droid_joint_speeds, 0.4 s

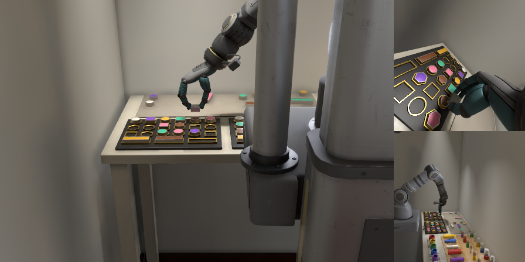R joints 8 44 46 114 13 17 -79, 356 306 54, 0 0 -100, -4 100 0, 19, tips 13 24 104, 18 55 105, 3 55 105. Torso joints 501. Base. Camera -618 224 430, 91 7 -42, 7 -100 -2

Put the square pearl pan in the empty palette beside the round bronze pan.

[0.02, -0.01, 0.07, 0.23, 0.01, -0.21, 0.01, 0.95, 0.000, 0.000, 0.000, 0.000, 0.000, 0.000, 0.000, 0.000, 0.000, 0.000, 0.000, 0.000, 0.000]
